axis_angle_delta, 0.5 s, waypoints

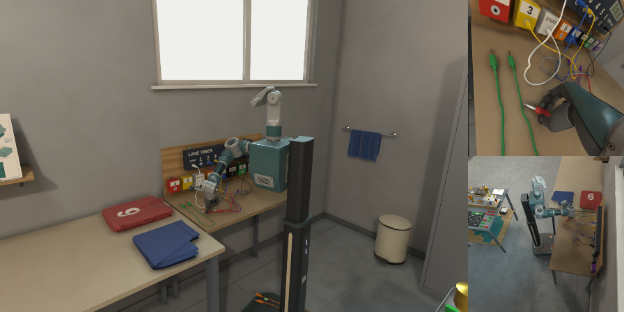R 440 56 815, 12 4 -99, 49 -87 3, 12, tips 15 33 125, 25 58 126, 6 61 125, -10 40 66, -21 39 59. Base. Camera -601 1145 1556, 59 -76 -26, -79 -61 0

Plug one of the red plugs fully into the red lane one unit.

position: -0.1 -0.1 -0.3; rotation: -0.10 0.68 -0.73 0.2; gripper: 0.0; thumb: 0.2 2.1 -0.8; index: -0.3 -1.1 -0.4; middle: -0.1 -0.8 -0.4; ring: 0.0 0.0 -0.2; little: 0.1 0.0 -0.3
